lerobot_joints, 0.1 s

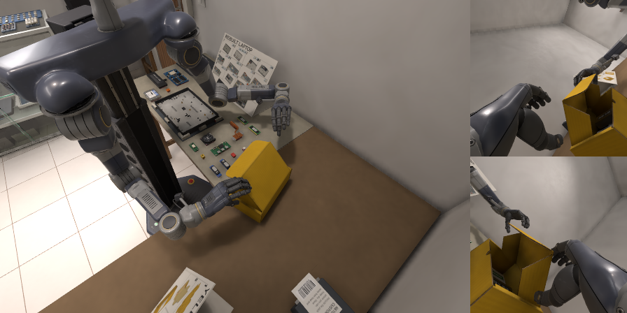R joints 46 0 -33 94 94 -72 -102, 467 -64 144, 56 66 -51, 11 55 83, 68, tips 15 5 125, 21 90 125, 4 88 125, -13 88 122, -27 88 110. L joints 69 30 -47 73 117 -93 -99, 470 234 180, 43 -75 -51, -1 56 -83, 67, tips 15 -6 124, 21 -88 126, 4 -88 125, -13 -89 121, -27 -90 109. Torso joints 603. Base. Camera 648 -389 805, -32 53 -78, 87 50 -2
{"right_j1.pos": 46.4, "right_j2.pos": -0.5, "right_j3.pos": -33.5, "right_j4.pos": 93.6, "right_j5.pos": 94.4, "right_j6.pos": -71.8, "right_j7.pos": -101.9, "right_grip.pos": 71, "right_thumb_x.pos": 14.8, "right_thumb_y.pos": 5.4, "right_thumb_z.pos": 124.5, "right_index_x.pos": 20.9, "right_index_y.pos": 89.6, "right_index_z.pos": 125.3, "right_middle_x.pos": 4.2, "right_middle_y.pos": 87.7, "right_middle_z.pos": 125.3, "right_ring_x.pos": -12.8, "right_ring_y.pos": 88.1, "right_ring_z.pos": 121.8, "right_little_x.pos": -27.3, "right_little_y.pos": 87.6, "right_little_z.pos": 109.5, "left_j1.pos": 68.5, "left_j2.pos": 29.8, "left_j3.pos": -47.1, "left_j4.pos": 73.4, "left_j5.pos": 116.8, "left_j6.pos": -92.8, "left_j7.pos": -98.9, "left_grip.pos": 70, "left_thumb_x.pos": 14.8, "left_thumb_y.pos": -5.8, "left_thumb_z.pos": 124.3, "left_index_x.pos": 21.5, "left_index_y.pos": -88.1, "left_index_z.pos": 125.6, "left_middle_x.pos": 4.0, "left_middle_y.pos": -88.4, "left_middle_z.pos": 125.2, "left_ring_x.pos": -12.7, "left_ring_y.pos": -88.9, "left_ring_z.pos": 121.5, "left_little_x.pos": -27.2, "left_little_y.pos": -89.5, "left_little_z.pos": 109.1, "t1.pos": 602.6, "forward.pos": 0.0, "left.pos": 0.0, "turn_left.pos": 0.0}

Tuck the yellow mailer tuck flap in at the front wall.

{"right_j1.pos": 46.4, "right_j2.pos": -0.5, "right_j3.pos": -33.4, "right_j4.pos": 93.6, "right_j5.pos": 94.4, "right_j6.pos": -71.9, "right_j7.pos": -101.9, "right_grip.pos": 71, "right_thumb_x.pos": 14.7, "right_thumb_y.pos": 6.0, "right_thumb_z.pos": 124.4, "right_index_x.pos": 20.9, "right_index_y.pos": 87.6, "right_index_z.pos": 125.3, "right_middle_x.pos": 4.2, "right_middle_y.pos": 88.0, "right_middle_z.pos": 125.3, "right_ring_x.pos": -12.7, "right_ring_y.pos": 88.4, "right_ring_z.pos": 121.8, "right_little_x.pos": -27.3, "right_little_y.pos": 89.6, "right_little_z.pos": 108.5, "left_j1.pos": 76.3, "left_j2.pos": 22.7, "left_j3.pos": -48.3, "left_j4.pos": 85.2, "left_j5.pos": 109.3, "left_j6.pos": -90.0, "left_j7.pos": -89.8, "left_grip.pos": 70, "left_thumb_x.pos": 14.6, "left_thumb_y.pos": -5.7, "left_thumb_z.pos": 124.3, "left_index_x.pos": 21.5, "left_index_y.pos": -88.3, "left_index_z.pos": 125.6, "left_middle_x.pos": 4.0, "left_middle_y.pos": -89.0, "left_middle_z.pos": 125.4, "left_ring_x.pos": -12.8, "left_ring_y.pos": -88.2, "left_ring_z.pos": 121.4, "left_little_x.pos": -27.3, "left_little_y.pos": -90.9, "left_little_z.pos": 109.0, "t1.pos": 602.4, "forward.pos": 0.0, "left.pos": -0.1, "turn_left.pos": 0.0}
